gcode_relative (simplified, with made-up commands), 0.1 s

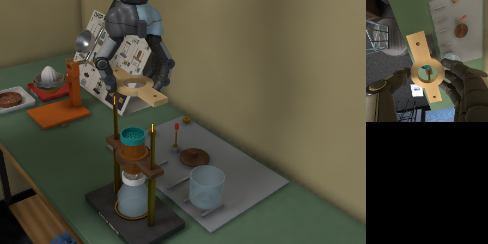R 559 19 375, 0 0 -100, 99 14 0, 78, tips 0 -50 176, 30 42 178, 0 51 178, -30 42 178. Base. Camera 448 -808 771, 23 83 -51, 97 -23 6

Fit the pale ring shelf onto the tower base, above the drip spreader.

G91 G1 X-0.3 Y-2.7 Z-9.6 A0.0 B0.0 C0.0 S63.2
